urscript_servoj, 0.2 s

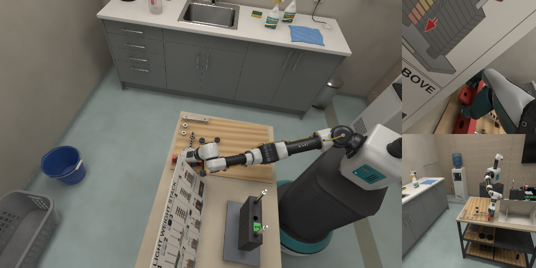R joints 63 39 48 -2 -76 24, 563 -676 48, -14 -10 -98, 59 -81 0, 56, tips 15 11 124, 24 83 125, 6 82 125, -10 40 66, -21 39 60. Torso joints 201. Base. Camera 956 -309 1048, -48 -36 -80, -68 73 7
servoj([1.0927, 0.6743, 0.8325, -0.0263, -1.3226, 0.4264])
rq_move(106)
set_thumb([0.015, 0.011, 0.124])
set_index([0.024, 0.083, 0.125])
set_middle([0.006, 0.082, 0.125])
set_ring([-0.010, 0.040, 0.066])
set_little([-0.021, 0.039, 0.060])
set_torso([0.201])
set_base([0.000, 0.000, 0.0000])

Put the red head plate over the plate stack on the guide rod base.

servoj([1.0746, 0.6756, 0.8283, -0.0199, -1.3035, 0.4353])
set_thumb([0.015, 0.011, 0.125])
set_index([0.024, 0.082, 0.125])
set_middle([0.006, 0.083, 0.125])
set_base([0.000, 0.000, 0.0002])
